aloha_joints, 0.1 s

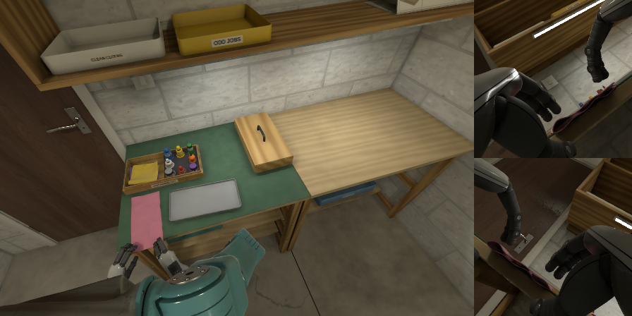R joints 37 23 -122 78 -82 -90 136, 355 -56 800, 82 36 -44, 41 18 90, 40, tips 15 19 124, 21 75 125, 4 75 125. L joints 21 25 -93 76 -102 -72 137, 365 44 800, 82 -37 -44, -40 18 -90, 40, tips 15 -19 124, 21 -74 125, 4 -74 126. Torso joints 362. Base. Camera -2 -301 1609, 65 -13 -75, -26 -96 -6
[0.359, 0.441, -1.615, 1.318, -1.786, -1.263, 2.392, 0.42, 0.015, -0.019, 0.124, 0.021, -0.074, 0.125, 0.004, -0.074, 0.126, 0.646, 0.398, -2.128, 1.360, -1.427, -1.575, 2.376, 0.42, 0.015, 0.019, 0.124, 0.021, 0.075, 0.125, 0.004, 0.075, 0.125, 0.362, 0.000, 0.000, 0.000]

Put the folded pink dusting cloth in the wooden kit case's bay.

[0.374, 0.426, -1.606, 1.302, -1.775, -1.243, 2.398, 0.36, 0.015, -0.021, 0.124, 0.021, -0.071, 0.125, 0.004, -0.071, 0.126, 0.653, 0.387, -2.117, 1.344, -1.418, -1.558, 2.384, 0.42, 0.015, 0.019, 0.124, 0.021, 0.075, 0.125, 0.004, 0.075, 0.125, 0.362, 0.000, 0.000, 0.000]
